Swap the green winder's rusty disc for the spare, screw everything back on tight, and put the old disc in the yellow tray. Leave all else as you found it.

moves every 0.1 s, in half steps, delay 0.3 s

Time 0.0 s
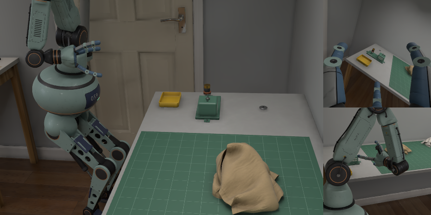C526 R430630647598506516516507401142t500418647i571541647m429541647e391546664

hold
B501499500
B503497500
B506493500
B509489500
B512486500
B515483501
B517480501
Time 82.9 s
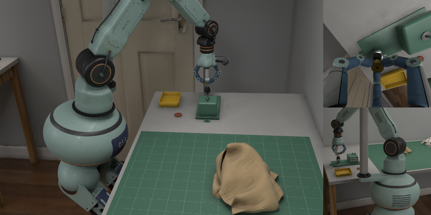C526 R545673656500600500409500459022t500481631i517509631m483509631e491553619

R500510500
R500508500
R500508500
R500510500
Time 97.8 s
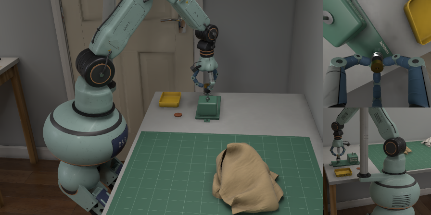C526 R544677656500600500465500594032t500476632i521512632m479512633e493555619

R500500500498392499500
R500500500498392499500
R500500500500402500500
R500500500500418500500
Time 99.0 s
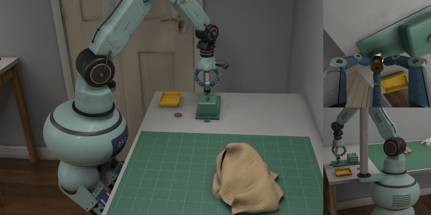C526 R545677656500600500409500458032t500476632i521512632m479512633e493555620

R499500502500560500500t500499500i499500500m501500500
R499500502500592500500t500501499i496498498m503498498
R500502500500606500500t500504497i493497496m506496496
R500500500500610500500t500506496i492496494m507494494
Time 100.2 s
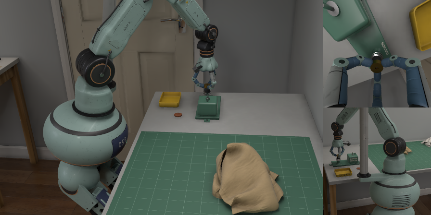C526 R544677656500600500471500596022t500481632i516509632m484510632e493555620

R498500499500608500500
R498500499502610501500m506494496
R498498499502608501500
R498498499500612500500
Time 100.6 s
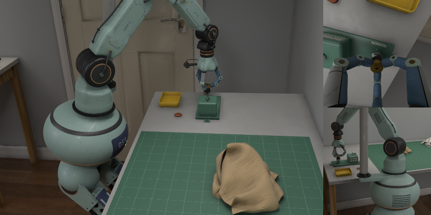C526 R545677656500600500552500586022t500481632i516510632m484510632e493555620

R498498499500608500500
R497498500500610500500
R497498500500612500500t500504498i495495497
R497500500502608501500
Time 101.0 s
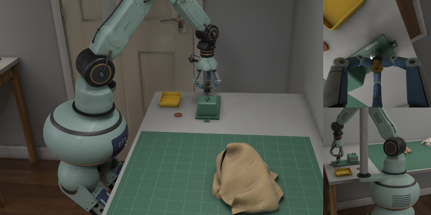C526 R545677656500600500598500519022t500481632i516510632m484510632e493555620

R497500500503610500500
R497498500500608500500
R499498502500608500500i494495496m505493496
R499500502500608500500
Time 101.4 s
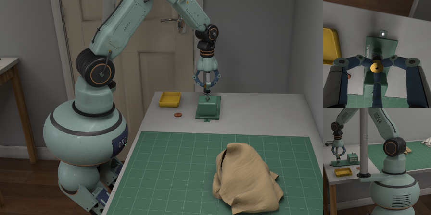C526 R545677656500600500580500440022t500481632i516509632m484510632e493555620

R499500502500610500500
R499500502500608500500
R499498502500600500500
R500498503500584500500
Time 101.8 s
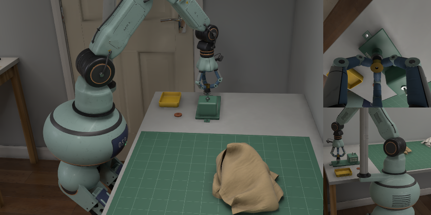C526 R545677656500600500510500401022t500480632i516509632m484509632e493555620

R500500503500550500500
R502500501500518500500
hold
hold
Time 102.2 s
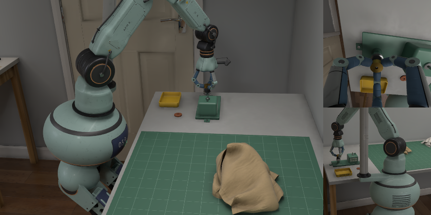C526 R544677656500600500440500420022t500480632i516509632m484509632e493555620

R502498501500496500500t500503499i497498498m502497498
R502498501500492500500t500500501i499500500m501500500
R502500501500484500500t500498500i502501500m498501500
R499500502500472500500t500496500i504501500m497502500
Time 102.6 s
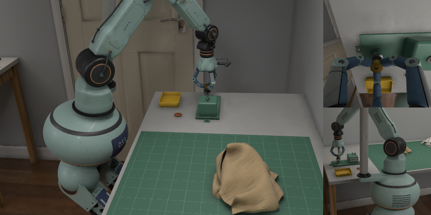C526 R544677656500600500434500425022t500480632i516509632m484509632e493555620

R499500502500440500500t500496499
R500500500500408500500
R500500500500394500500t500499500
R500500500498390499500i501501500m499501500
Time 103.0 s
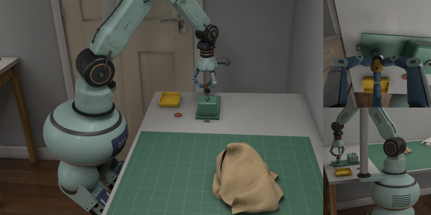C526 R544677656500600500444500417026t500478633i518511633m482510632e493555620

R500500500498390499500m499501500
R500500500500390500500
R500500500500390500500i500501500m499500500
R501500498500390500500i500501500
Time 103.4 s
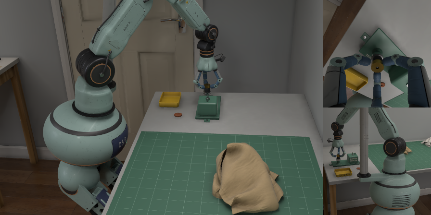C526 R544677656500600499527499404031t500475632i520511632m480512632e493555620

R500500500500390500500
R500500500500392500500
R500500500500392500500
R500500500500392500500
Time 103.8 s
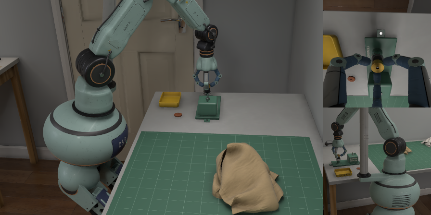C526 R544677656500600500589500455032t500475632i521512632m479512632e493555620

R500500500498390499500
R500500500498392499500
R502500501500390500500
R502500501500390500500
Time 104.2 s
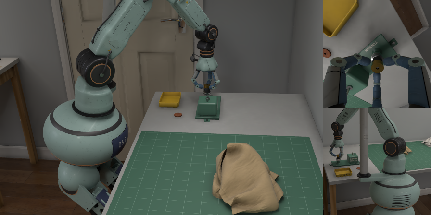C526 R544677656500600500593500536032t500475632i521512633m479512632e493555620

R500500500498392499500
R498500499498390499500
R500500500500390500500
R500500500500392500500
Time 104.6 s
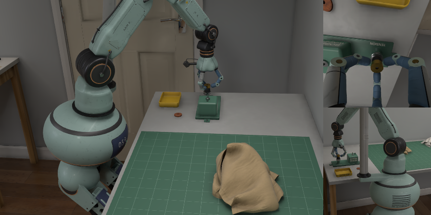C526 R545677656500600500546500589032t500475632i521512633m479512632e493555620

R500500500498390499500
R500500500498392499500
R500500500498390499500
R500500500500390500500
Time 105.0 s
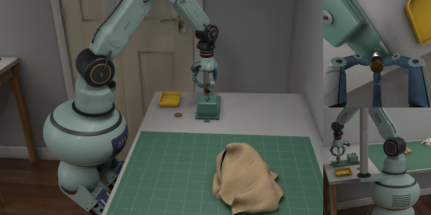C526 R544677656500600500465500594032t500475632i521512633m479512632e493555620

R500500500500390500500
R500500500498394499500
R500500500498402499500
R500500500500414500500
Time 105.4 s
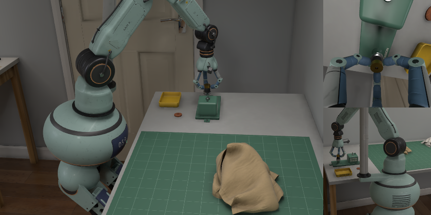C526 R544677656500600500407500536032t500475632i521512633m479512632e493555620

R500500500500450500500
R500500500500484500500
R500500500500498500500
hold
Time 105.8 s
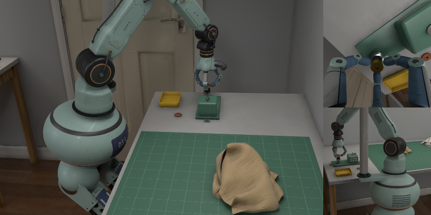C526 R544677656500600500407500464032t500475632i521512633m479512632e493555620

Rt500505500i496497500m504498500
R500500500500502500500
R500500500500506500500t500505500i496497500m504498500
R500500500500514500500t500499500i496498500m504498500
R500500500500528500500i500501500m504498500
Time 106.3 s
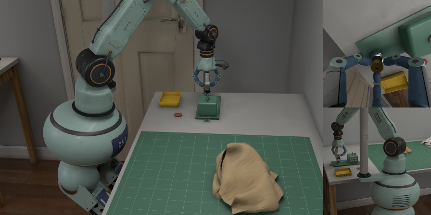C526 R544677656500600500410500457029t500478632i519511633m481511632e493555620

R500500500500560500500t500501499i497499498m502499499
R500500500500592500500t500504498i494497496m505497496
R500500500500608500500t500506497i491496495m506495495
R502500501502610501500i492496495m507494495
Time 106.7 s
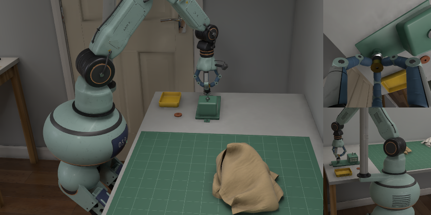C526 R545677656500600500405500469025t500478633i518509633m483510633e493555620

R502500501502608501500
R501500498500610500500
R501500498500612500500
R501500498500610500500
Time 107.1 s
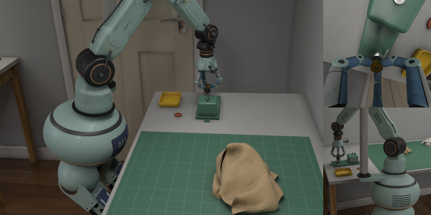C526 R544677656500600500410500543022t500480632i516509632m485510632e493555620

R501500498502610501500
R501500498502608501500
R500500497502610501500
R500500497500608500500
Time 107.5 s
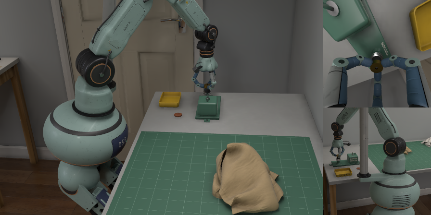C526 R544677656501600500471500596021t500480632i516509632m485511632e493555620

R500500497500610500500
R498500499502608501500
R498500499502612501500
R498500499502610501500
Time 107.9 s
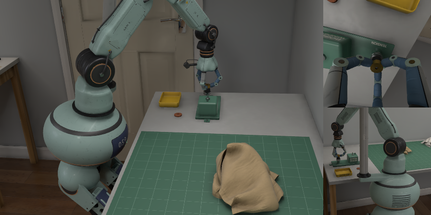C526 R545677657501600500552500586021t500480631i516509632m485511632e493555620

R498498499500608500500
R497498497500610500500
R498500499502610501500
R497500500502612501500
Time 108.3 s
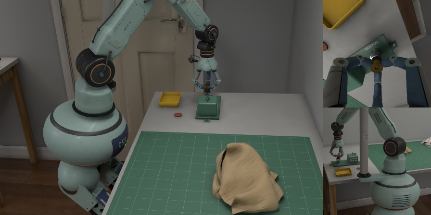C526 R545677656500600500600500510021t500480632i516509632m485511632e493555620

R497500500500608500500
R497500500500608500500
R497498500500610500500
R497500500500608500500
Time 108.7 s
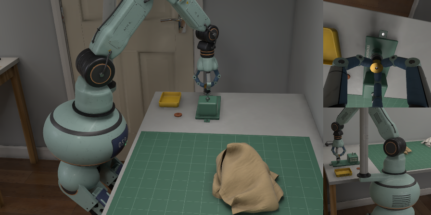C526 R545677656500600500574500433021t500480632i516509632m485511632e493555620

R499500502500608500500
R499498502500608500500
R499500502500600500500
R499500502500582500500
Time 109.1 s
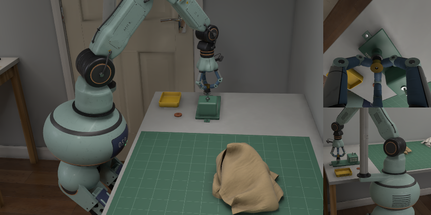C526 R545677656500600500510500401021t500480632i516509632m485511632e493555620

R499498502500548500500
hold
Ri493496496m505494496
hold
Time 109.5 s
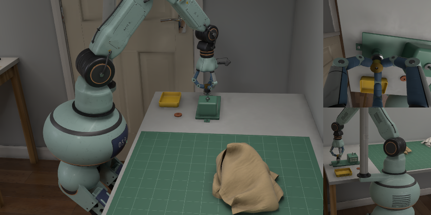C526 R544677656500600500437500422021t500480632i516509632m485511632e493555620

Rt500504498i495497497m504495497
R502500501500498500500t500501499i498499499m501498499
R502500501500494500500t500499500i501501500m499501500
R500500503500484500500t500497500i503502500m497502500
R499500502500472500500t500496500i503502500m497502500
R500500500500440500500
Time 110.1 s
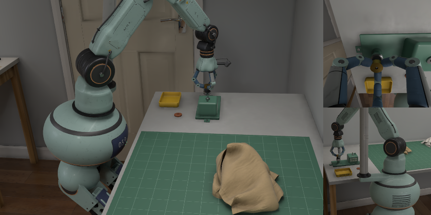C526 R544677656500600500435500424022t500480632i516509632m485511632e493555620

R500500500500408500500t500499500
R500500500498394499500i501500500m498500500
R500500500498392499500i501500500
R500500500500388500500i501500500m498500500
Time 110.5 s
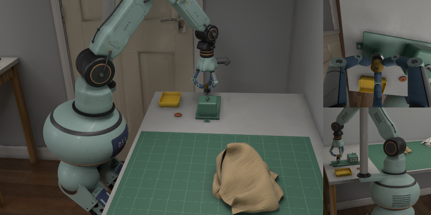C526 R544677656500600500457500410029t500476632i519512632m482513632e493555620

R500500500500392500500m498500500
R500500500500392500500
R500500500500392500500t500499501m499499500
R500500500500392500500
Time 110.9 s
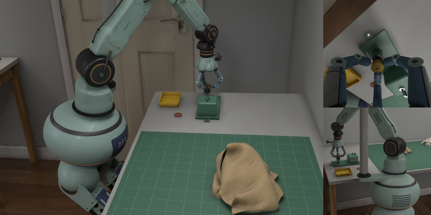C526 R544677656500600500537500407031t500476632i520512632m480513632e493555620

R500500500500392500500
R500500500500390500500
R500500500498390499500
R500500500498392499500
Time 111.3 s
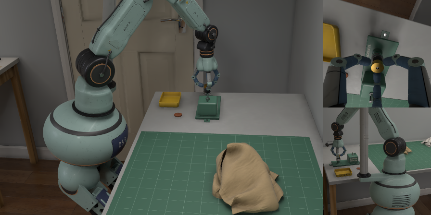C526 R544677656500600500593500464032t500476632i520512632m479512632e493555620

R500500500500392500500
R501500498500390500500
R501500498498392499500
R500500500498390499500
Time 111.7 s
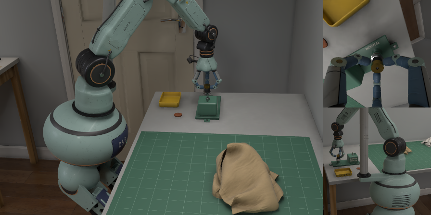C526 R544677656501600500589500546032t500476633i520512632m479512632e493555620

R499500502500390500500
R500500500500390500500
R500500500498392499500
R500500500498392499500
